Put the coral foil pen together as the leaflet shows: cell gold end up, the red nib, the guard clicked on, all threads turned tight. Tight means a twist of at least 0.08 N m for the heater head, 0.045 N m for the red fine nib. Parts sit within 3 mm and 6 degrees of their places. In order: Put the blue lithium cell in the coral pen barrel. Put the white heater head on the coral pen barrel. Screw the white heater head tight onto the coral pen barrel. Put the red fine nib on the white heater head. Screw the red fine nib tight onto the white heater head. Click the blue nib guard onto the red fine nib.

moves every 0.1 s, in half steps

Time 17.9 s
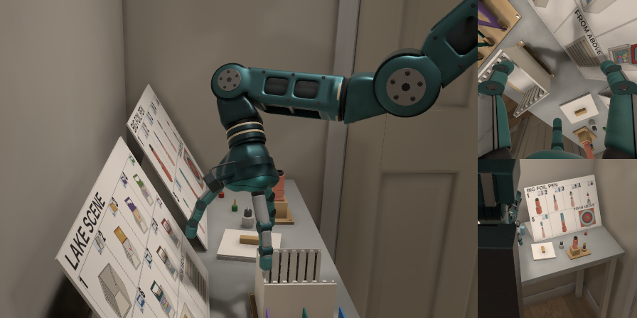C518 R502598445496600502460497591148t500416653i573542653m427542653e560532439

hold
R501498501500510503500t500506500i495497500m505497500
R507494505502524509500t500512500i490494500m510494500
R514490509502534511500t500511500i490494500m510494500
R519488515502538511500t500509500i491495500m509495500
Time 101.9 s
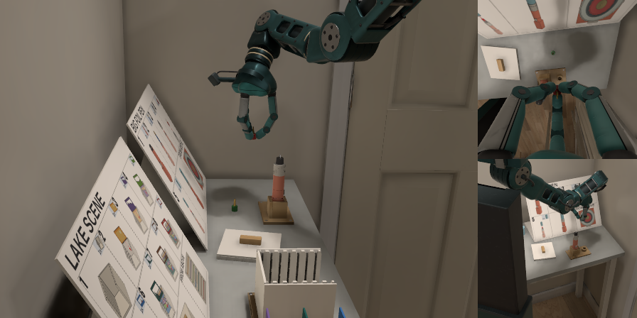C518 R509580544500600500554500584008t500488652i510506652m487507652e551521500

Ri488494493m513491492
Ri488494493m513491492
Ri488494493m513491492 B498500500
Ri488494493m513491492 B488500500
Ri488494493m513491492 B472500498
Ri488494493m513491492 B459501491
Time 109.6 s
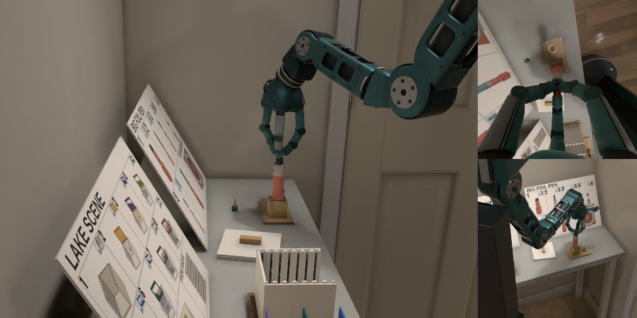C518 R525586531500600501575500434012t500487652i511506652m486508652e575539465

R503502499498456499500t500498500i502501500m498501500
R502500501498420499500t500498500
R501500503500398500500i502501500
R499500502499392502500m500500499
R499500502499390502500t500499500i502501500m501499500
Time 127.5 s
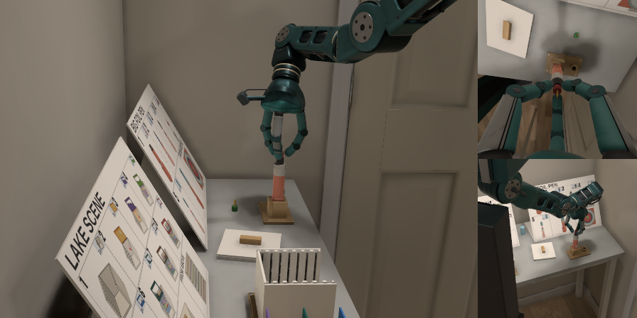C518 R525587531500600500530500595019t500482652i515509653m485509652e563516492

Rt500503500i497498500m502499500
R500500500500502500500t500505500i495497500m504498500
R499502502500504500500t500505500
R500502500500510500500t500505500i495497500m504498500
R500500500500520500500t500501500i498499499m501500500
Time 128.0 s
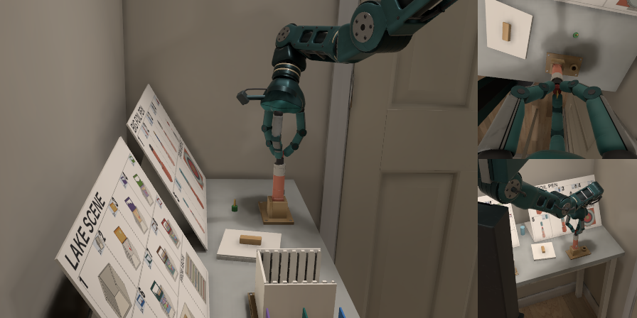C518 R525587531500600500533500594011t500486653i512507653m487507653e563516492

R503502499500552500500t500505497i492495495m507496496
R502502501500586500500t500511494i486492491m513492492
R500502500500604500500t500515492i482490488m517490489
R499500497500608500500t500514493i483490489
R501500498500608500500
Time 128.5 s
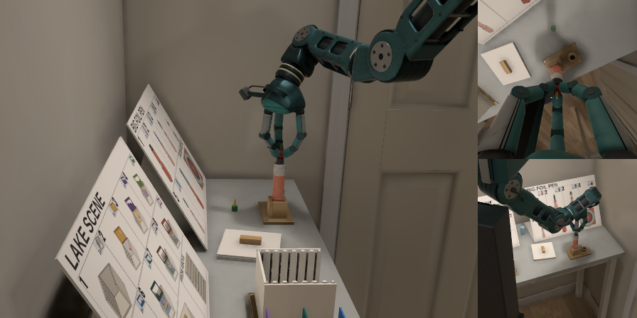C518 R525587532501600500587499549008t500487652i510506652m489506652e571529482

R501500498502610501500
R498500499502610501500
R499500497502608501500
R499500497500608500500
R500500500502600501500
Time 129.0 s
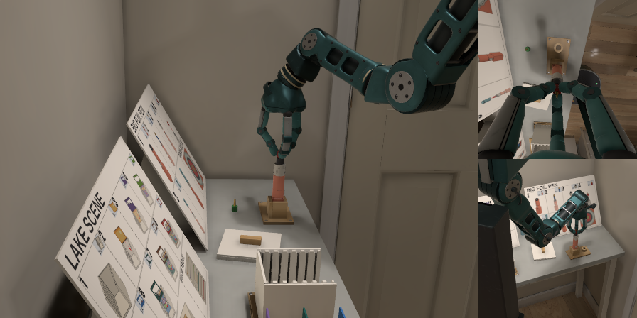C518 R525587531500600499589499454008t500487652i510506652m489506652e575538468

R497498501502564501500
R498498499502526501500
hold
hold
hold
hold
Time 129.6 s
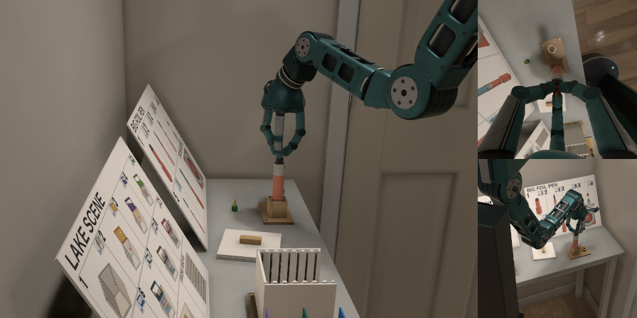C518 R525587531500600501572501431008t500487652i510506652m489506652e575539465

R501500498
R502500497
R502500497498500499500
hold
R500500500
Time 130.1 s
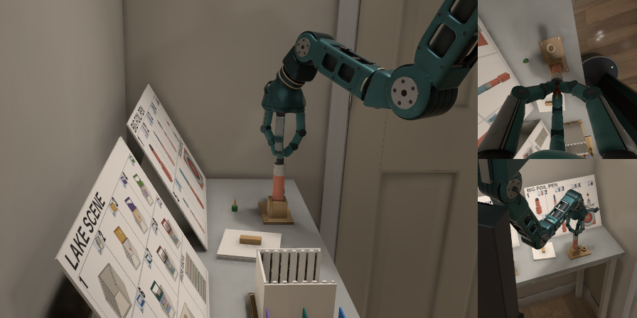C518 R525587531500600500572500431008t500487652i510506652m489506652e575539465

hold
R500500500500498500500t500507497i492495496m508495496
R500500500500496500500t500499500i499500500m501500500
R500500500500494500500i501500500m499500500
R500500500500490500500t500499500i501501500m499501500
R500500500500466500500t500499499i502501499m498501499
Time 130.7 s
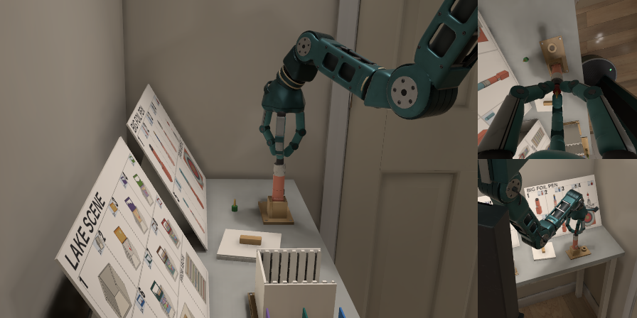C518 R525587531500600500575500434012t500485653i512507653m487507652e575539465

R500500500500430500500t500498499i502501499m498501499
R502500501500402500500t500497500
R502500501500392500500t500498500
R499500502500392500500i501501500
R499498502499392502500
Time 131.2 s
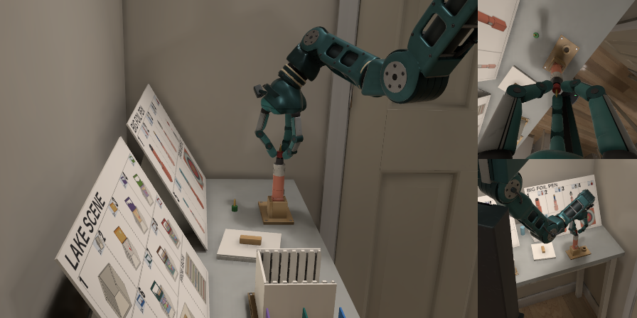C518 R525587531501600501598499519017t500482652i514508652m485508651e574534474

R499498502499392502500
R499500502500392500500i501501501m500500501
R499500502498392499500m499500501
R499498502498390499500
R500498500500414500500
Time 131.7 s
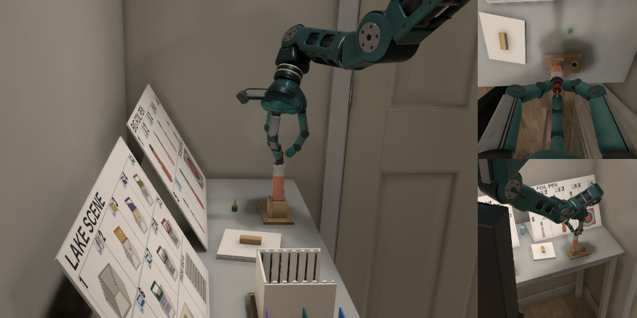C518 R525587531500600500548500588018t500482652i515509653m485509652e565520489

R499498497500456500500
hold
hold
hold
hold
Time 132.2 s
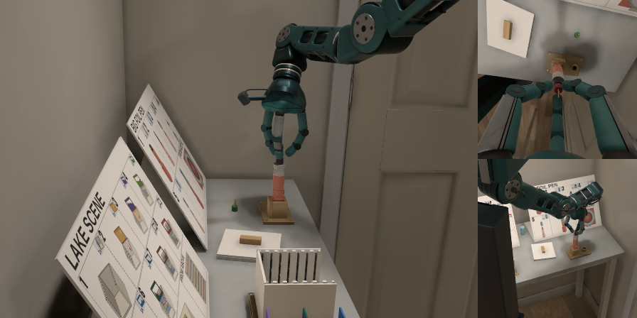C518 R525587531500600500530500595018t500482652i515509653m485509652e563516491

hold
R498502503
hold
hold
hold
R500500500500502500500t500502501i497498500m502499501
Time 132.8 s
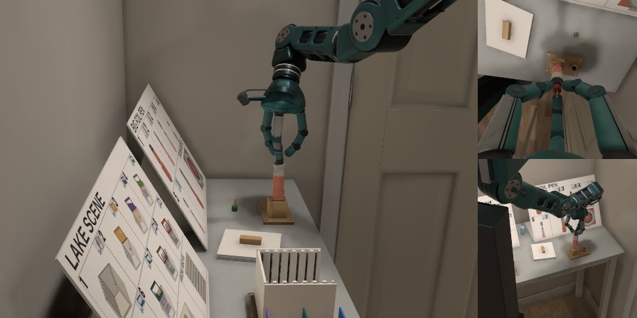C518 R525587531500600500531500595018t500482652i515509653m485509652e563516492

R500500500500504500500t500504501i495497500m504498501
R500500500500508500500t500504500m504497500
R500500500500518500500t500506500i495497500m506497500
R500502500500552500500t500501499i499500499m506497499
R500502500500586500500t500504498i494497497m505497497
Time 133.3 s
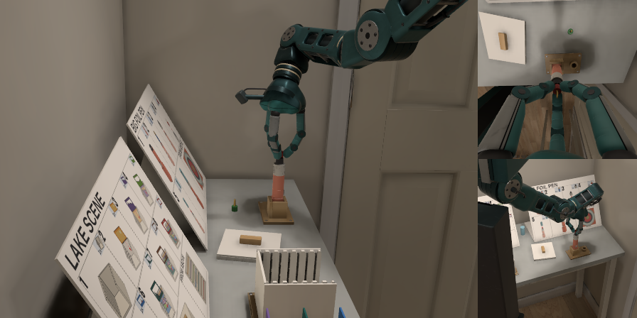C518 R525587532500600500555499584011t500485653i512507653m489506654e565519490

R501502498500606500500t500510494i487493492m511493492
R501500498500610500500t500515492i481489488m516491488
R501500498501610503500t500515492m517490489
R500500500501608503500m516491490
R499500497502608501500
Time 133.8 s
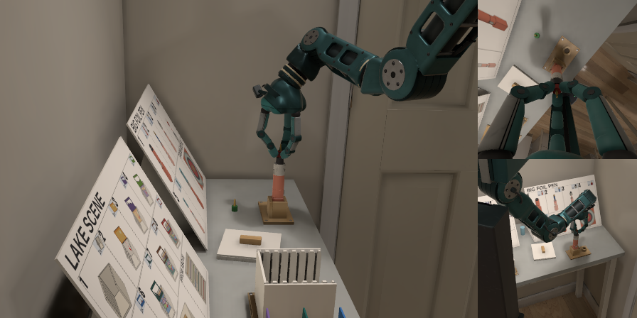C518 R525587532500600500600500502008t500486652i511506652m491505652e574534476

R499498497500608500500
R499498497500608500500
R498500499502602501500
R497500501502566501500
hold
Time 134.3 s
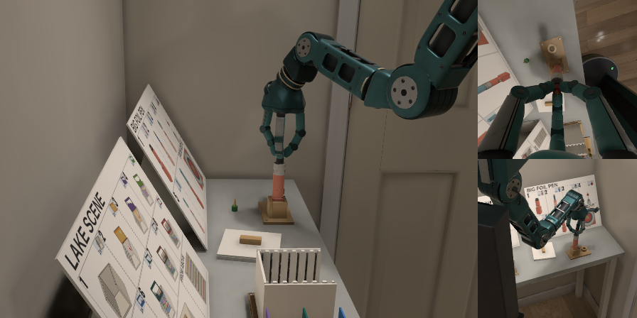C518 R525587531499600500573500432008t500486652i511506652m491505652e575539465

Rt500513494i485490491m512493493
Rt500511495i488491493m510494495
Ri488491493
Ri488491492m510494494
R499498497i488491492
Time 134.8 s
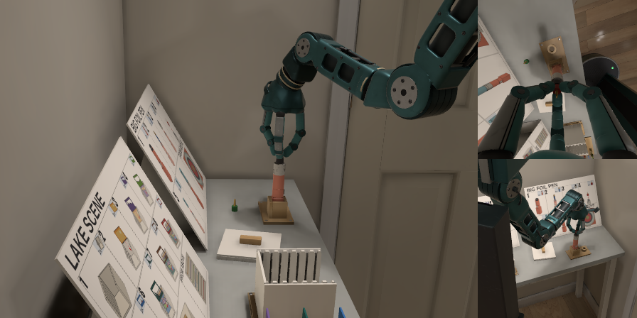C518 R525587531500600500573500431009t500486653i511506652m490506652e575539465

R500498496i488491492
Ri488491493
Ri488491493
Ri488491493
Ri488490492
Rt500506497i494495496m505497497
R500500500500498500500t500499500i499500500m501500500
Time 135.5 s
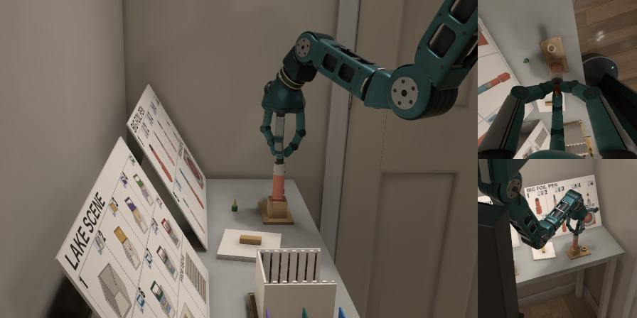C518 R525587531500600500573500431009t500486653i511506653m490506652e575539465

R500500500500494500500i501500500m499500500
R500500500500490500500t500499500i501501500m499501500
R500498500500466500500t500498500i502501500m498501500
R503500499500430500500t500498499i502501499m498501499
R502500501500402500500t500497500i502501500m498501500
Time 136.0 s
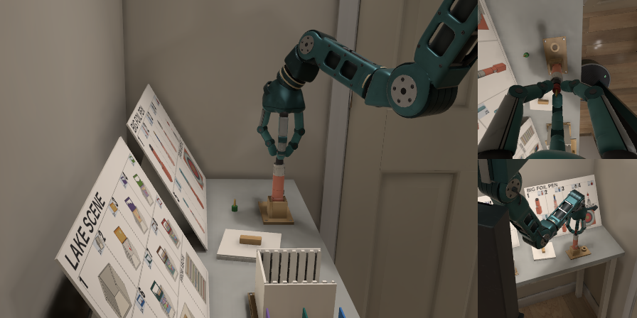C518 R525587531500600500588500453015t500483653i513508653m487507652e576538467

R499500502500392500500t500498500i502501500m498501500
R499498502500392500500t500499500i502501500m498501500
R499500502500392500500t500501500m498501500
R499500502498392499500t500501500
R500498500498390499500
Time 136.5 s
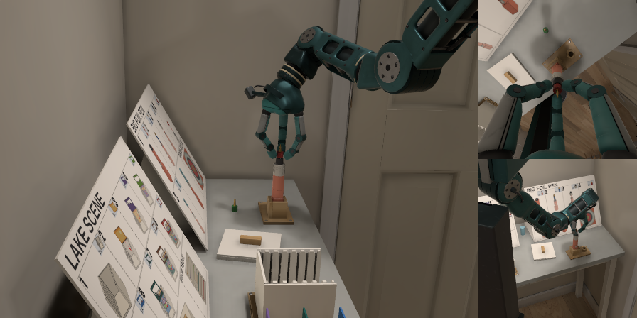C518 R525587531500600501593499537019t500482653i516509653m485509652e571530480

R500498500499390502500
R499500502499392502500
R500498500498416499500
R498498499498456499500
hold
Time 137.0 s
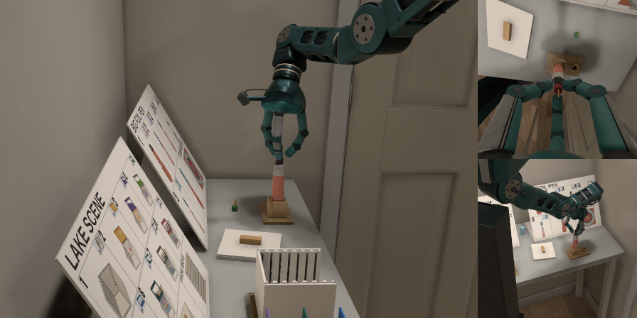C518 R525587531500600500531500595019t500482653i516509653m485509652e563516492

hold
hold
hold
hold
R499500502
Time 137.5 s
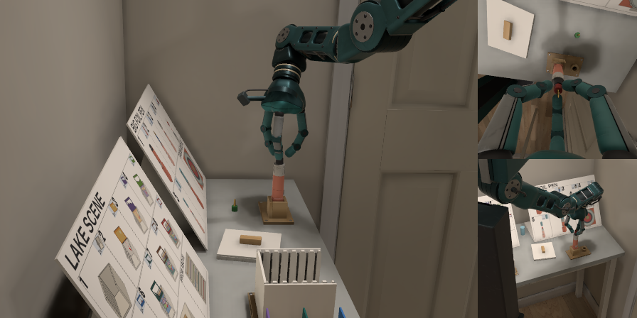C518 R525587531500600500530500595019t500482653i516509653m485509652e563516492

R499500502
R501500503
hold
hold
R500500500500502500500t500503500i497499500m502499500
R498500499500504500500t500505500i496497500m504498500
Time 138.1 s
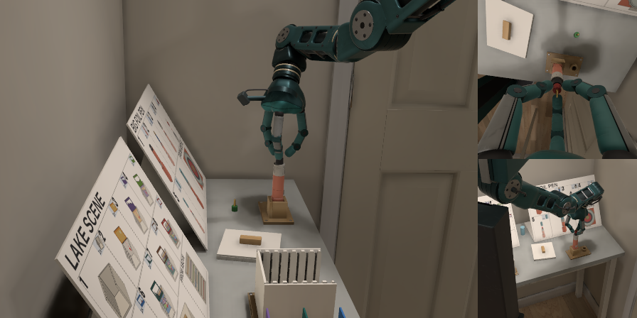C518 R525587531500600500531500595018t500483653i515509653m485509652e563515492

R498500499500508500500t500505500m504498500
R500500500500518500500t500506500i495497500m504497500
R502500501500552500500t500500499i499500500m505497500
R503502499500586500500t500503498i496498498m504498498
R501502498500604500500t500509495i489494493m510495494
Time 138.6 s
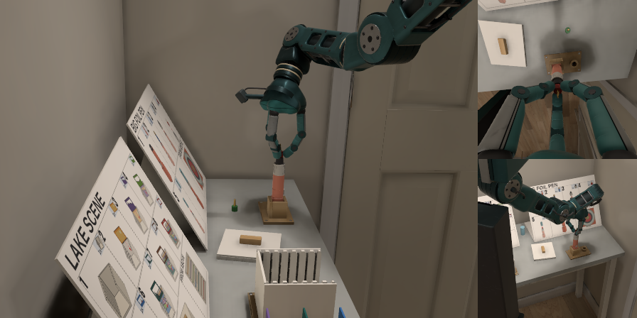C518 R525587532500600500562500578011t500486653i513507653m489506653e567522488

R501500498500610500500t500515493i483490489m515492490
R501500498502610501500t500515492i482489488m516491489
R499500497502608501500
R499500497502608501500t500514493
R498500499500608500500
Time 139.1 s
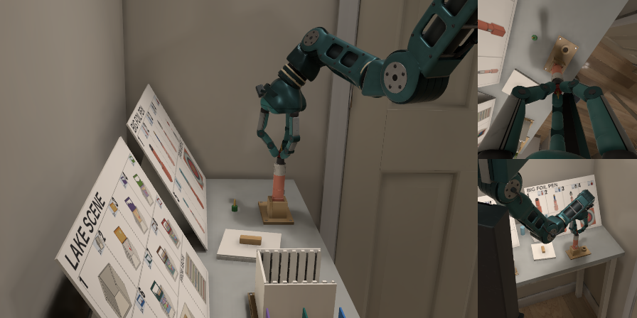C518 R525587531500600500600500502008t500488652i511507652m490506652e575536473

R498500499500608500500
R500498500502602501500
R498498499502566501500
hold
Rt500512494i485491491m513492492
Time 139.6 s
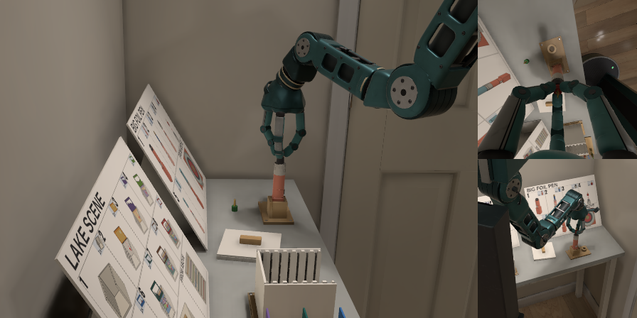C518 R525587531500600500572500431008t500488652i511507652m490506652e575539465

Rt500510495i488492493m511494493
Ri488492493
Ri488492493
R501500498i488492493
R502500497
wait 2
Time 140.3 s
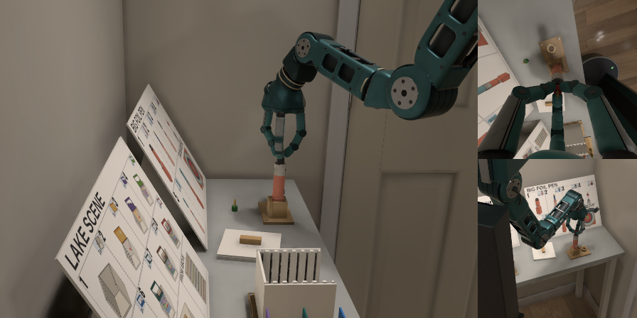C518 R525587531500600500573500431008t500488652i512507652m489506652e575539465

hold
R500500500500498500500t500505498i494496497m506497497
R500500500500496500500t500499500i499500500m501500500
R500498500500492500500i501500500m499500500
R500498500500482500500t500499500i501501500m499501500
R500500500500450500500t500499499i502501499m498501499
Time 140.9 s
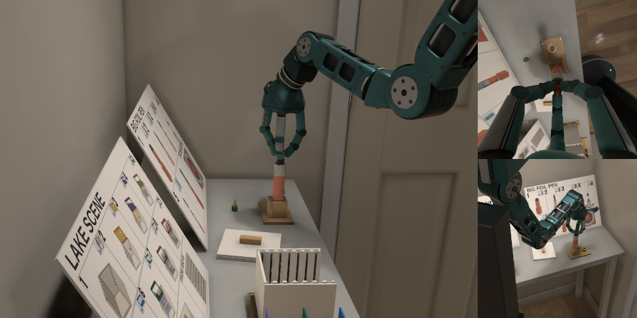C518 R525587531500600500576500435012t500486653i513507653m488507652e575539465

R500500500498416499500t500498499i502501499m498501499
R502500501500398500500t500497500i502501500m498501500
R502500501500394500500
R499500502499392502500
R499498502499392502500
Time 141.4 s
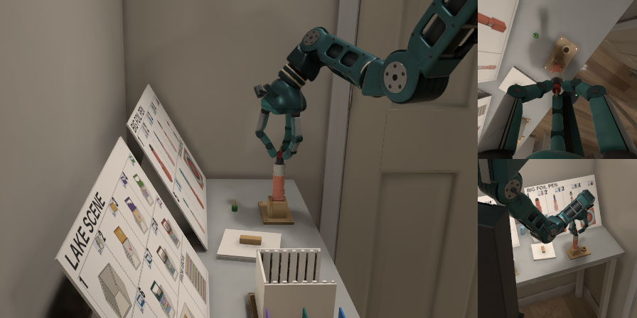C518 R525587531500600500598499517017t500483653i515509652m486508652e574533476

R499498502500394500500
R499500502500394500500
R499500502498394499500t500499500m499501500
R498498499498400499500
R498496499500436500500
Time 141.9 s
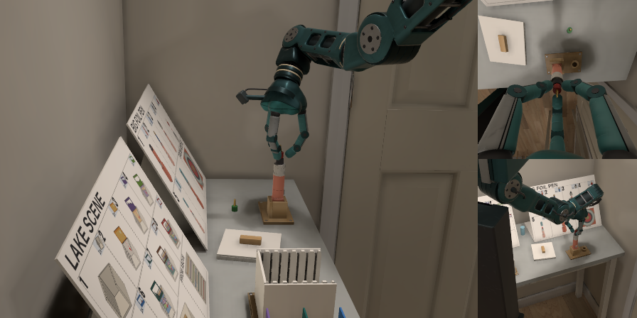C518 R525587531500600500544500590019t500482653i515509652m485509652e565519490

R499498497500474500500
hold
hold
hold
hold
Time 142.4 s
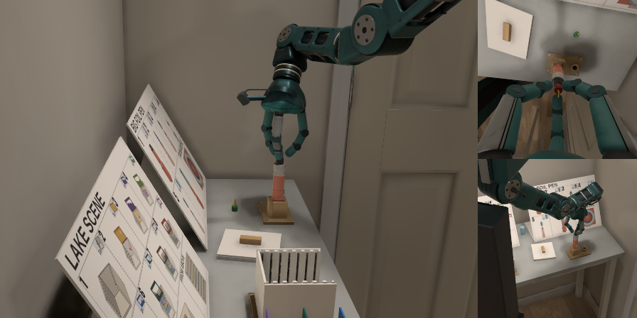C518 R525587531500600500533500594019t500482653i515509652m485509652e563517491

R498502503
hold
R501500503
hold
hold
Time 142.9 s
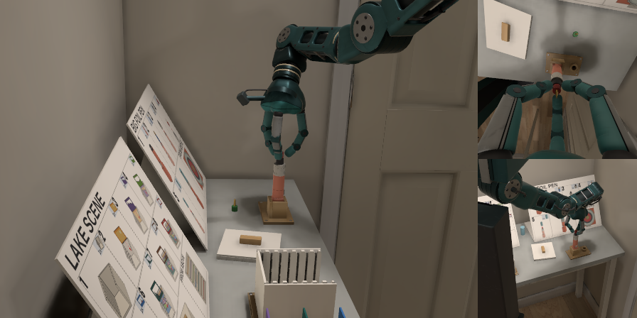C518 R525587531500600500533500594019t500482653i515509652m485509652e563516492

hold
R500502500500502500500t500505500i496498500m503498500
R498502499500506500500
R500500500500510500500t500505500i496497500m503498501
R500500500500518500500t500505500i495497500m504498500
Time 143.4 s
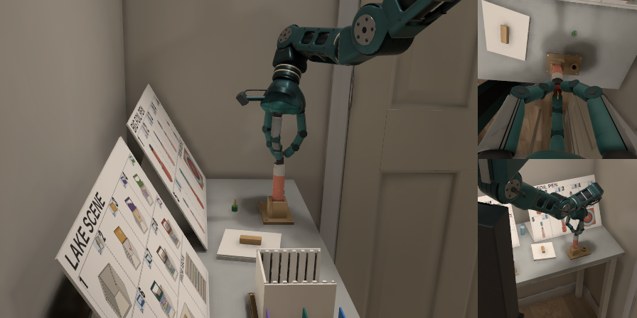C518 R525587531500600500537500593012t500486653i513507653m487507652e564517491

R500500500500550500500t500500499i500500499m504498500
R500500500500584500500t500503498i496498497m503498498
R501502498500602500500t500509495i489494493m510495494
R501500498502606501500t500514493i483490490m515491490
R501500498501608503500t500515492i481489489m517490489
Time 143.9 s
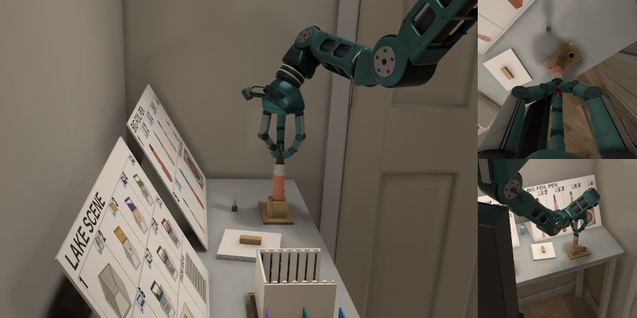C518 R525587532501600500588499547009t500488652i511507652m489506652e571529481

R501498498499606502500t500514493
R501500498500606500500
R498500499500606500500
R499500497502606501500
R498498499502600501500
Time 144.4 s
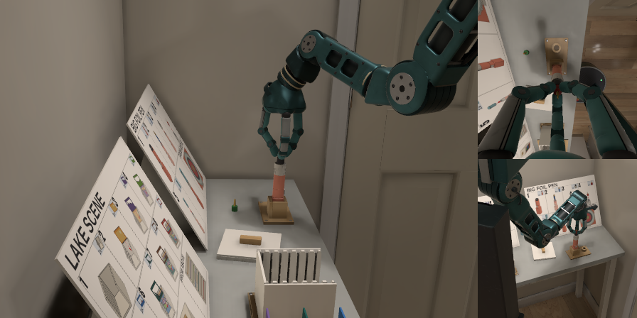C518 R525587531500600500584500446008t500488652i511506652m489506652e575538468

R498498499502564501500
hold
R500500500t500512494i485491491m514492492
Rt500510495i488492493m511494494
Ri488492493
Ri488492493
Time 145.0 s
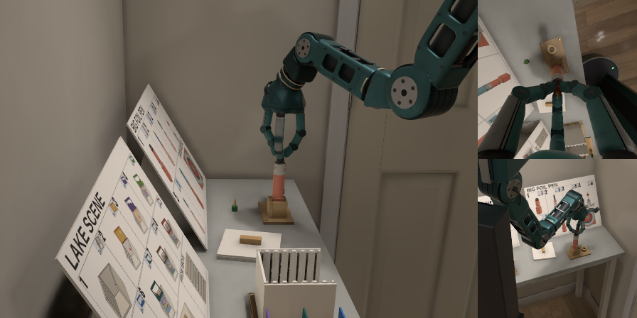C518 R525587532499600500573501431008t500488652i511506652m489506652e575539465

R499500497
R500500496
hold
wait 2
Rt500505498i494496497m506497497
R500498500500496500500t500500501i499500500m501500500
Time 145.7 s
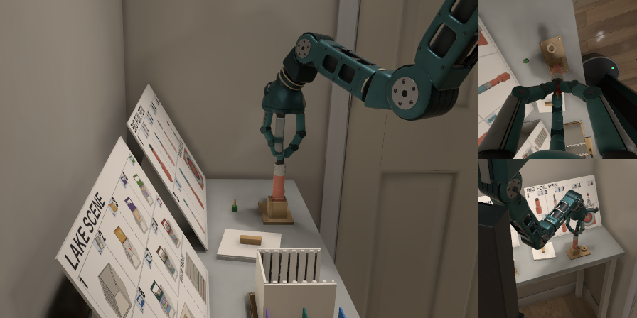C518 R525587531500600500573500431009t500488652i511506653m489506652e575539465

R500498500500492500500t500499500i501500500m499500500
R500498500500482500500t500499499i501501499m499501499
R502500501498448499500t500498499i501501499m498501499
R502500501498414499500t500498499i502501499m498501499
R501500503500398500500t500497500i502501500m498501500
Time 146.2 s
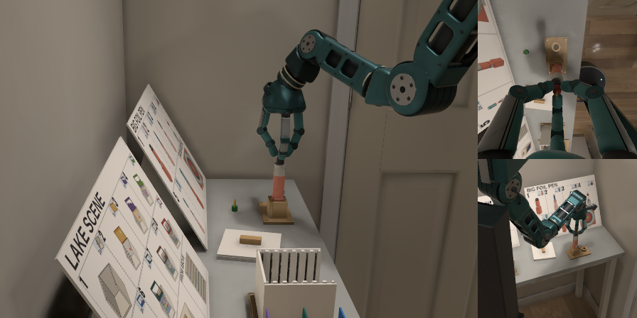C518 R525587531501600500592499461015t500484652i513508652m487508652e575538468

R500500500500394500500t500498500
R499498502500392500500t500499500
R499498502499394502500i501501500
R499500502499394502500m499501501
R500500500500394500500
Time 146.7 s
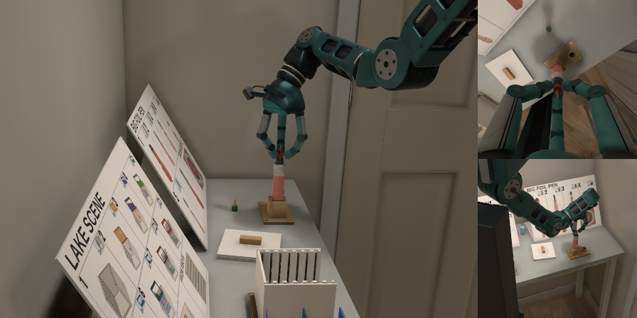C518 R525587531500600500585500553018t500483652i515509652m485508652e571529482

R500500500500392500500
R500498500498400499500
R498498499498436499500
Rt500499500
hold
